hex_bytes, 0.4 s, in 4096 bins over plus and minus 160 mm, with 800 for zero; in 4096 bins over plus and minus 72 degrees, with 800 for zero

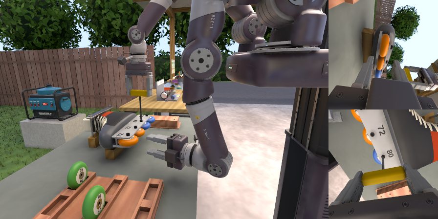R -106 118 744, 0 100 0, -92 -1 39, 84. L -48 264 552, -85 0 52, 0 -100 0, 42. Base. Camera 353, -1 25 97, 100 2 0

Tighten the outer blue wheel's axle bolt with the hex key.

6CD83A7797FA80242D3758008008008008008008D6800800800
